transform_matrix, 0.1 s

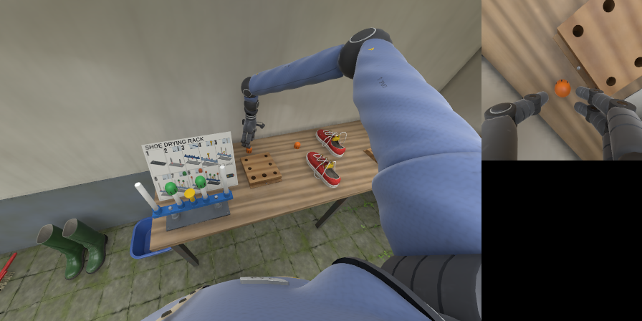R 896 -203 84, 0 0 -100, -81 58 0, 48, tips 0 -36 177, 15 35 178, -15 35 178. Base. Head -10 47. Camera 137 -18 764, 66 -11 -74, -17 -99 0
matrix: -0.582 -0.814 -0.001 0.896 -0.814 0.582 0.002 -0.203 -0.001 0.002 -1.000 0.084; gripper: 0.048; thumb: 0.000 -0.036 0.177; index: 0.015 0.035 0.178; middle: -0.015 0.035 0.178
base: 0.000 0.000 0.000
head: -0.169 0.827

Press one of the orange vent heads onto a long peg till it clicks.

matrix: -0.582 -0.813 -0.001 0.896 -0.813 0.582 0.002 -0.203 -0.001 0.002 -1.000 0.084; index: 0.015 0.034 0.178; middle: -0.015 0.034 0.178
